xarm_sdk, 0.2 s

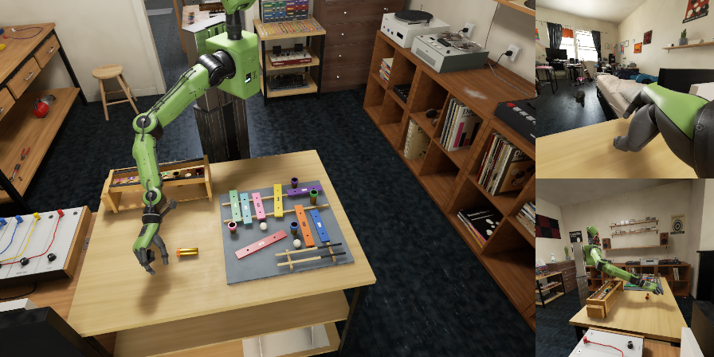R 423 -766 86, 61 -15 -78, 17 -93 32, 25, tips 15 19 124, 15 74 126, 6 43 74, -10 40 66. Base. Camera 1089 -946 981, -50 54 -68, 75 66 -3
arm.set_servo_cartesian([422.8, -765.9, 85.7, 157.8, -32.8, 23.1])
arm.set_gripper_position(217)
arm.move_thumb(15.0, 19.2, 124.3)
arm.move_index(15.1, 74.1, 125.6)
arm.move_middle(6.0, 43.4, 74.4)
arm.move_ring(-9.9, 40.3, 66.2)
base.move(0.0, 0.0, 0.0)

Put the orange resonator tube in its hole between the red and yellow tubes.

arm.set_servo_cartesian([422.8, -766.2, 63.4, 157.9, -32.7, 22.9])
arm.set_gripper_position(221)
arm.move_thumb(15.1, 19.0, 124.3)
arm.move_index(14.8, 74.1, 125.6)
arm.move_middle(6.0, 43.4, 74.9)
arm.move_ring(-9.9, 40.1, 66.9)
